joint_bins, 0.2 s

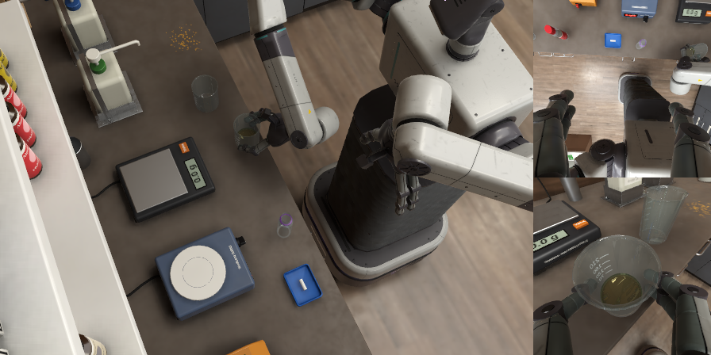R joints 121 17 -126 119 -118 94 52, 479 -167 38, 60 -51 -62, -64 -77 0, 64, tips 0 -43 146, 12 37 147, -12 38 147. L joints 2 141 40 99 -34 102 -52, 363 202 448, 0 0 -100, 0 -100 0, 126, tips 0 75 145, 12 -74 147, -12 -74 147. Torso joints 245. Camera 749 466 1365, -18 -34 -92, -91 41 3

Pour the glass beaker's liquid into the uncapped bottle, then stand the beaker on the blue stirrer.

128 128 128 128 128 128 128 94 128 139 125 128 120 126 128 120 126 128 128 128 128 128 128 128 255 128 128 128 128 128 128 128 128 128 128
